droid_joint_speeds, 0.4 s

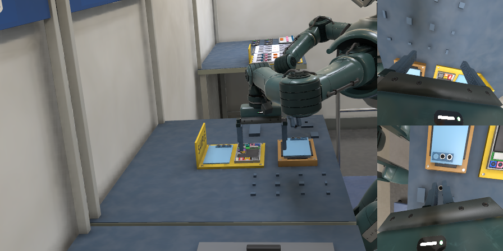R joints 94 34 -108 119 105 -59 -53, 312 -37 63, -26 32 -91, 78 63 0, 12. L joints 83 82 -86 137 -92 89 -15, 299 299 97, 0 0 -100, 94 35 0, 110. Torso joints 342. Base. Camera -234 1605 592, 49 -83 -29, -87 -48 -9

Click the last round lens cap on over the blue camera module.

[-0.47, -0.23, 0.23, -0.29, 0.57, 0.05, -0.74, 0.92, 0.00, 0.00, 0.00, 0.00, 0.00, 0.00, 0.00, 0.00, 0.001, 0.000, 0.000, 0.000]
